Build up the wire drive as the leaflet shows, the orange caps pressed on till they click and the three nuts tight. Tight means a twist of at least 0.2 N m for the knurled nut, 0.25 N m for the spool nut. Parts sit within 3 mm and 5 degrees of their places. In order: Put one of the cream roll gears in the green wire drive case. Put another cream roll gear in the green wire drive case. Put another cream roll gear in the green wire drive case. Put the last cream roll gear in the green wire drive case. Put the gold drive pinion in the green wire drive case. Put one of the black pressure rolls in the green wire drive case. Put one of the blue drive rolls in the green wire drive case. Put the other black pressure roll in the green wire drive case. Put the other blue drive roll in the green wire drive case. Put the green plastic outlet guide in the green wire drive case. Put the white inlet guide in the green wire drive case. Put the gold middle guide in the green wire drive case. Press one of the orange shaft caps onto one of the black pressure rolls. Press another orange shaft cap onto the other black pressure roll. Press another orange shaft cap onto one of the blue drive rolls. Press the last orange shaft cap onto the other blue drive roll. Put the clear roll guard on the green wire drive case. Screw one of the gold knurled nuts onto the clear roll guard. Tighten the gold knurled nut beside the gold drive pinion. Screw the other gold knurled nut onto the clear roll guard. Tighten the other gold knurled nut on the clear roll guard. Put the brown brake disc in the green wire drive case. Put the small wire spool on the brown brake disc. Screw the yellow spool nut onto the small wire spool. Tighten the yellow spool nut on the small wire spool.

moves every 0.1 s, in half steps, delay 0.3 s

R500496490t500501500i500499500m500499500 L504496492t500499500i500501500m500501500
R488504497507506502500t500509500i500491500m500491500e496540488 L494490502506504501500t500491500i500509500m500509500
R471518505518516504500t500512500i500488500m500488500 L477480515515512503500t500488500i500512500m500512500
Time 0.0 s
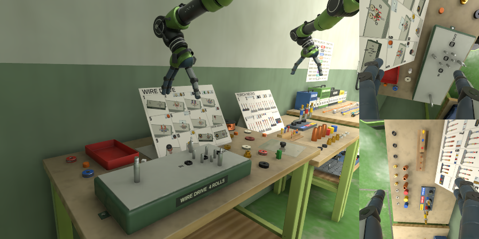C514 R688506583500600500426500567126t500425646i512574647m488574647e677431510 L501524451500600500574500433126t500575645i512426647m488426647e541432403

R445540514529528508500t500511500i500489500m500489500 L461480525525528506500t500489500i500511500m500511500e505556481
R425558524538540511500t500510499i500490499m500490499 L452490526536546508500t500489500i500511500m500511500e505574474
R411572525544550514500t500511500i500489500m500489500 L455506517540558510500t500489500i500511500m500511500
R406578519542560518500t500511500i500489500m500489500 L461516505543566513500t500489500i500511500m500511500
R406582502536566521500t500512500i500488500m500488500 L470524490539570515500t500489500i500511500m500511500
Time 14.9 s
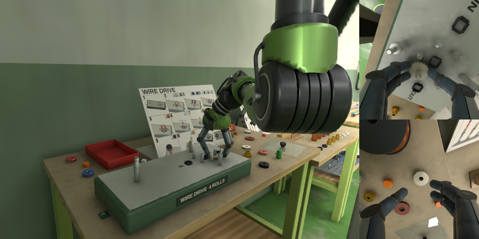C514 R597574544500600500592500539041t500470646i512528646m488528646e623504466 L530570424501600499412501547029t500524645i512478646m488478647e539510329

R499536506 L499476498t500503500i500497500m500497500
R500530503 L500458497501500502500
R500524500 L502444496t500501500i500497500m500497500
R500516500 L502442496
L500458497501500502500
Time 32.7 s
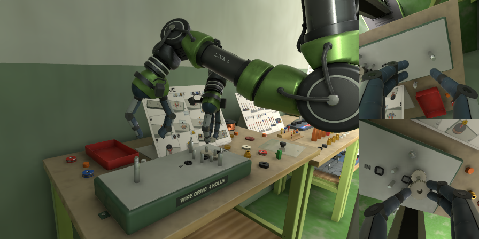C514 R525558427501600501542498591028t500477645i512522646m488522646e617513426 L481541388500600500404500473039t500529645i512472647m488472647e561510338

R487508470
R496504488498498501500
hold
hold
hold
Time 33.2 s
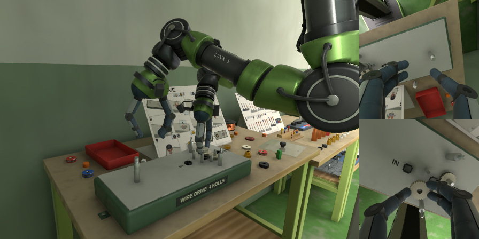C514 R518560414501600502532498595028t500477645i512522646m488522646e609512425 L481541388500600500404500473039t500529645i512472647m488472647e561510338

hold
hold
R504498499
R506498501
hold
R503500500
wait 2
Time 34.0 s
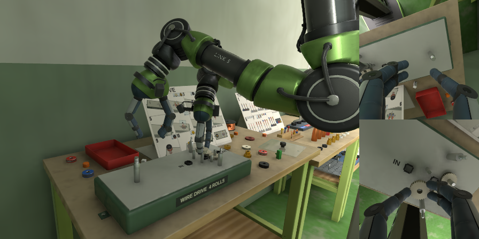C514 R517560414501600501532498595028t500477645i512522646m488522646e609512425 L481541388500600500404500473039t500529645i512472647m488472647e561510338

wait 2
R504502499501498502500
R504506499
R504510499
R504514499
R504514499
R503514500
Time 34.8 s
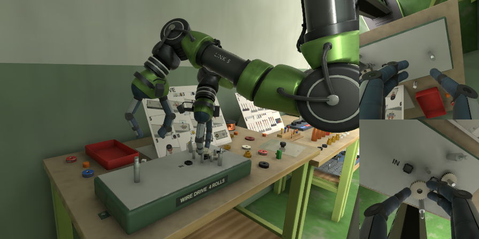C514 R518561414501600502531498595028t500477645i512522646m488522646e609512425 L481541388500600500404500473039t500529645i512472647m488472647e561510338

R503514500
R503514500
R502514499
R502514499
R502514499
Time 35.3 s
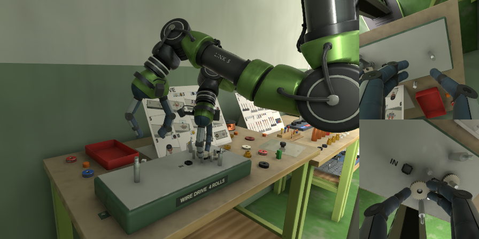C514 R518564414500600502531498595028t500477645i512522646m488522646e609512425 L481541388500600500404500473039t500529645i512472647m488472647e561510338

R502514499
R503514500
R503512500
hold
hold
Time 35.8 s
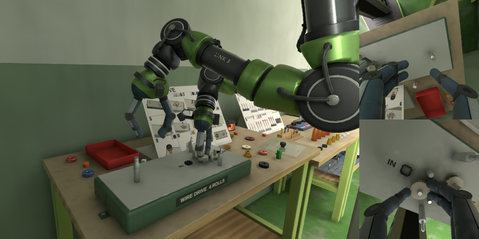C514 R518567414500600502531498595028t500477645i512522646m488522646e609512425 L481541388500600500404500473039t500529645i512472647m488472647e561510338

hold
hold
R502498499t500505499i500495499m500495499
R502496499t500501500i500499500m500499500
Rt500499500i500501500m500501500
R502492499t500498500i500503500m500503500
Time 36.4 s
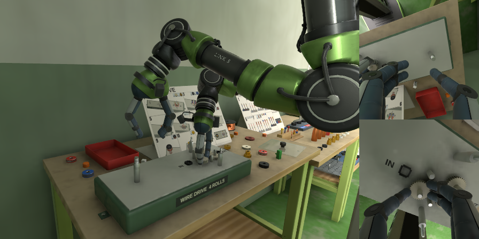C514 R518569414500600502531498595028t500477645i512522646m488522646e610512425 L481541388500600500404500473039t500529645i512472647m488472647e561510338

R502472499498500501500t500497500i500503500m500503500
R507450502497502502500
R520446520497508502500t500499500i500502500m500502500
R538458544498514501500
R561476570497520500500
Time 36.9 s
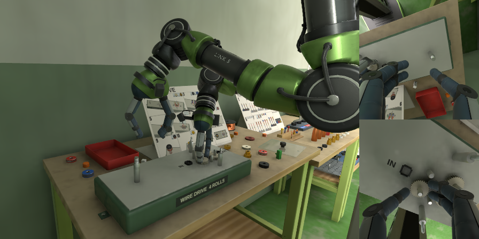C514 R518566414500600501531499595035t500473646i512525647m488525647e609512425 L481541388500600500404500473039t500529645i512472647m488472647e561510338

R576488590499520498500
R588496602500520500500
R588498606500518500500
R591500606502518499500
R588500606502520499500
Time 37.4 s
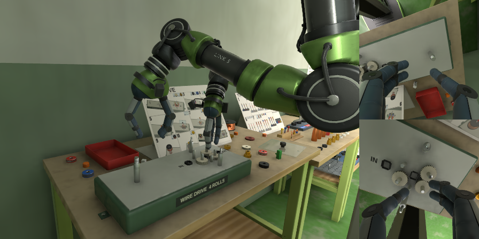C514 R528560426499600499541501591037t500473646i512526647m488526647e618513426 L481541388500600500404500473039t500529645i512472647m488472647e561510338

R588500606502520499500
R590500608502520499500
R590500608502518499500
R590502608502518499500
R590502608502518499500
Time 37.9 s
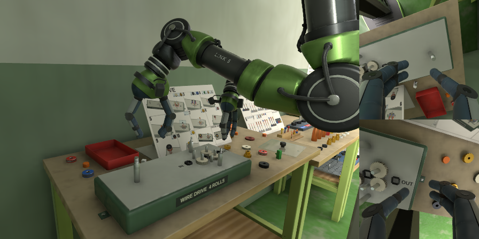C514 R546559448499600499554501584037t500473646i512526647m488526647e631513422 L481541388500600500404500473039t500529645i512472647m488472647e561510338

R590502608502520499500
R590504608502520499500
R586510603502518499500t500499500
R569538583503508498500
R549566558503496498500
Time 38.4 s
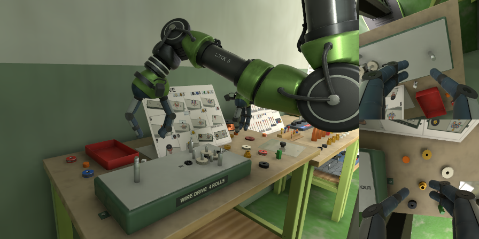C514 R564560470498600499565502576037t500473646i512526647m488526647e632513419 L481541388500600500404500473039t500529645i512472647m488472647e561510338

R527578532503488498500
R514570515502486499500
R505546504
hold
hold
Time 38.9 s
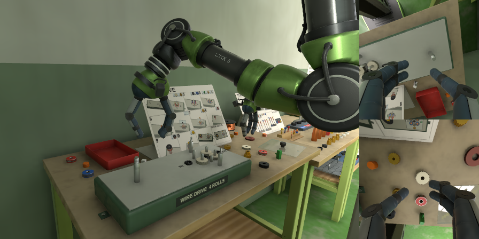C514 R576570484499600500566501575038t500472646i512526647m488526647e629513421 L481541388500600500404500473039t500529645i512472647m488472647e561510338

hold
hold
R501520502t500499500i500502500m500502500
R502540503
R504552505502500499500
R502550503t500499500
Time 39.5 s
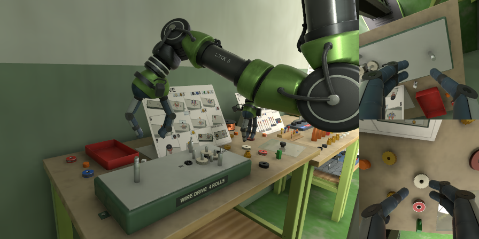C514 R576574484499600500564501577038t500472646i512526647m488526647e629513422 L481541388500600500404500473039t500529645i512472647m488472647e561510338

R501540502
R500528500
R502516499
hold
R502504499500500500500
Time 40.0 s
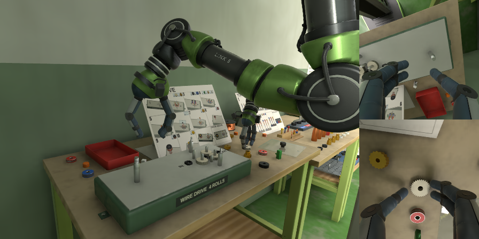C514 R577583485500600500564500577041t500471646i512528647m488528647e628514423 L481541388500600500404500473039t500529645i512472647m488472647e561510338

Ri500501500
hold
hold
Rt500505500i500495500m500495500
hold
hold
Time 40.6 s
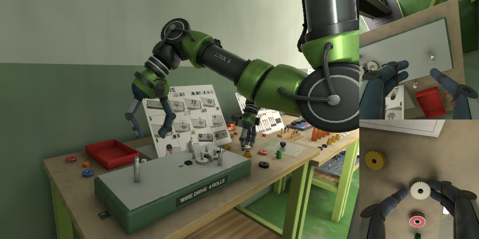C514 R577585485500600500563500577041t500470645i512528647m488528647e628513424 L481541388500600500404500473039t500529645i512472647m488472647e561510338

Rt500505500i500495500m500495500
Rt500505500i500495500m500495500
Rt500505500i500495500m500495500
Rt500501500i500499500m500498500
Rt500505499i500497499m500497499
Rt500509497i500495498m500495498
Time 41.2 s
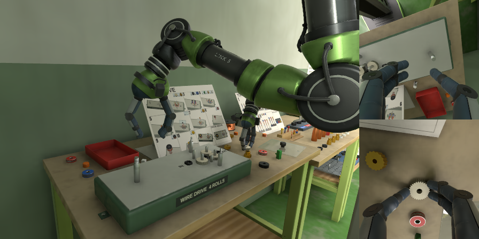C514 R576585485500600500563500577031t500474646i512522647m488523647e627514424 L481541388500600500404500473039t500529645i512472647m488472647e561510338

Rt500512496i500492497m500492497
R498494494m500493498
R489474486500498500500m500492498
R475450471
R459430456500496500500i500492498
R444416440499494498500
R435410431500494500500
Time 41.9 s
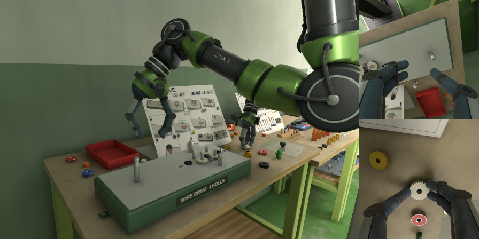C514 R575583484500600500563500578028t500476645i512521646m488522646e628514423 L481541388500600500404500473039t500529645i512472647m488472647e561510338

R427412425498494501500
R423420418498492501500
R416434413498492501500
R412448408498492501500
R409464404498492501500
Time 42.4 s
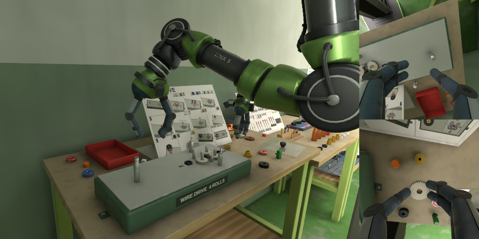C514 R563566472500600500560499580028t500476645i512521646m488522646e630513421 L481541388500600500404500473039t500529645i512472647m488472647e561510338

R405478402498490501500
R404492400498490501500
R404498400498490501500
R402504398498490501500
R402506398498490501500
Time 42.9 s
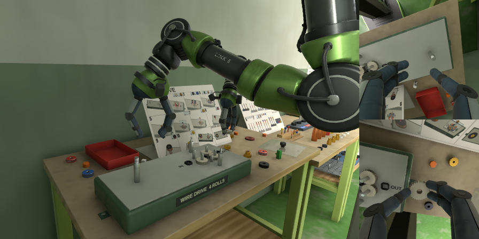C514 R544557453501600500555499584028t500476645i512521646m488522646e628514424 L481541388500600500404500473039t500529645i512472647m488472647e561510338

R404508400501492502500
R407508405501492502500
R419510416501492502500
R433514433
R456514453500496500500
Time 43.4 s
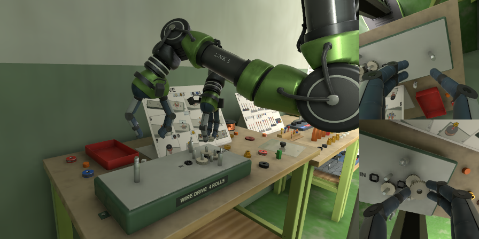C514 R523558432501600501549499587028t500476645i512521646m488522646e616513427 L481541388500600500404500473039t500529645i512472647m488472647e561510338

R478508474
hold
hold
hold
hold
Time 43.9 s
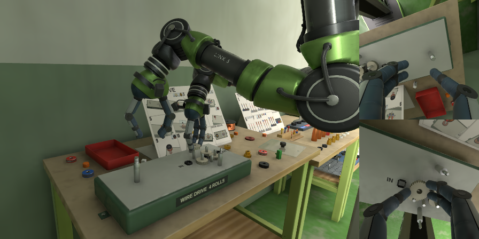C514 R512561421502600501546498589028t500476645i512521646m488522646e605511426 L481541388500600500404500473039t500529645i512472647m488472647e561510338

R501500502500500503500
R502502503501500504500
R502506503
R503510500
R503514500
R503514498
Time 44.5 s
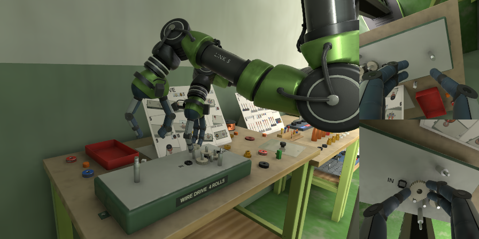C514 R512561421500600501546499589028t500476645i512521646m488522646e605511427 L481541388500600500404500473039t500529645i512472647m488472647e561510338

R503514498
R502514499
R502514499
R502514499
R502514499
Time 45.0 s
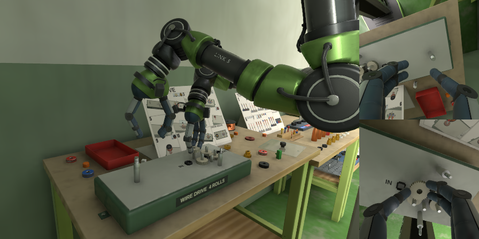C514 R512563421500600502546499589028t500476645i512521646m488522646e606511426 L481541388500600500404500473039t500529645i512472647m488472647e561510338

R503514500
R503514500
R502514499
hold
R502504499
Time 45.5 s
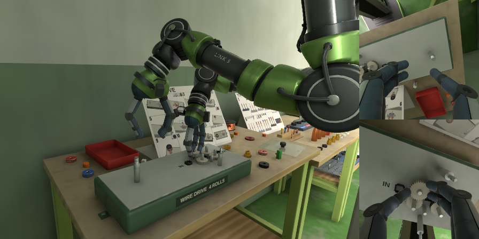C514 R512567421500600501546499589028t500476645i512521646m488522646e606511426 L481541388500600500404500473039t500529645i512472647m488472647e561510338

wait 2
Rt500505499i500495499m500495499
R502498499t500501500i500499500m500499500
R502496499t500499500i500501500m500501500
R502492499t500497500i500503500m500503500
R503472500t500497500
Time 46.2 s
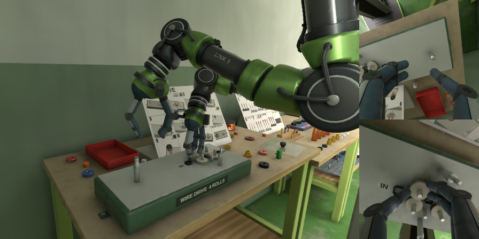C514 R512569422500600502546499589029t500476645i512521647m488522647e606511426 L481541388500600500404500473039t500529645i512472647m488472647e561510338

R507452502497500500500m500502500
R525442516t500499500i500503500m500502500
R550446532m500502500
R577460552
R597472564
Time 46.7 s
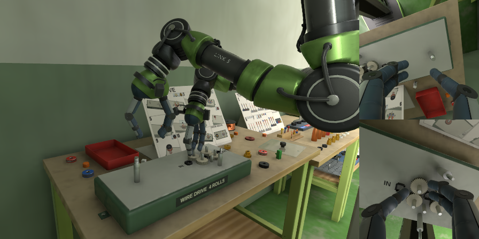C514 R512564422500600501546499589035t500473645i512524647m488525647e606511426 L481541388500600500404500473039t500529645i512472647m488472647e561510338

R607484572i500501500
R610492575t500499501
R610496575
R610500575
R610504575
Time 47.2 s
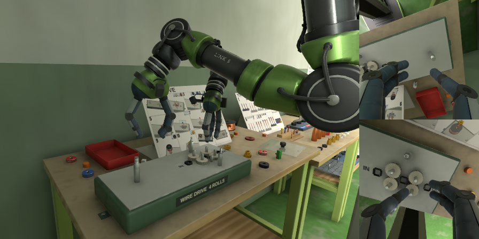C514 R529557433499600500546500589037t500473645i512527647m488527647e618513426 L481541388500600500404500473039t500529645i512472647m488472647e561510338

R610512575
R607522572
R603534570
R594548564
R582558555
